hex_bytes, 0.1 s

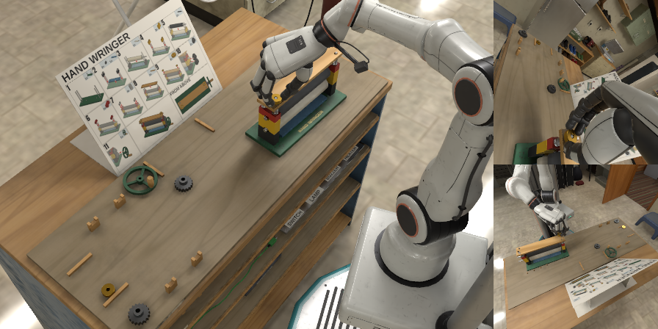R 79 974 997, -17 97 15, -95 -12 -30, 19, tips 20 42 176, 34 82 178, 9 82 178, -14 61 80, -31 59 72. Camera 1172, 1 78 63, 100 -1 0

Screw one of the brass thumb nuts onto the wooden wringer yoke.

7FB8038028487C5986F788077F4803800800800800800800800800800800800800
